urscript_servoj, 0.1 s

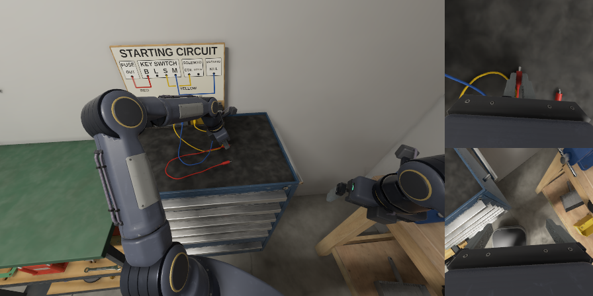R joints -8 -6 17 114 -27 63 31, 376 -176 148, 34 0 -94, 0 -100 0, 110. L joints 19 30 16 86 -16 51 -43, 561 262 15, 25 -24 -94, -67 -74 0, 11. Torso joints 503. Base. Head 25 45. Camera 46 35 559, 64 30 -71, 43 -90 0
servoj([-0.1311, -0.1017, 0.2934, 1.9843, -0.4762, 1.1057, 0.5436]) # right
rq_move(0) # right
servoj([0.3314, 0.5232, 0.2795, 1.5022, -0.2745, 0.8816, -0.7423]) # left
rq_move(230) # left
set_torso([0.503])
set_base([0.000, 0.000, 0.0000])
set_head([0.4419, 0.7855])

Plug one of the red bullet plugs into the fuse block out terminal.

servoj([0.3296, 0.5152, 0.2792, 1.4969, -0.2719, 0.8964, -0.7383]) # left
rq_move(255) # left
set_base([0.000, 0.000, -0.0004])
